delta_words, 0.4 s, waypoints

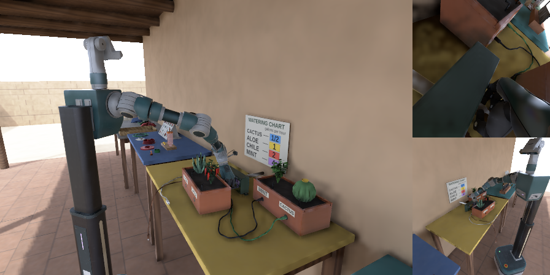R 129 601 1259, -6 98 21, 44 21 -87, 1, tips 17 34 106, 19 56 108, 6 45 63, -11 43 56, -22 42 51. Base. Camera 626, 0 23 97, 100 1 0

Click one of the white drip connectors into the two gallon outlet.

R right 1 down 5 near 3 tipaway 0 close 1t502518490i503485490r500500500l500500500
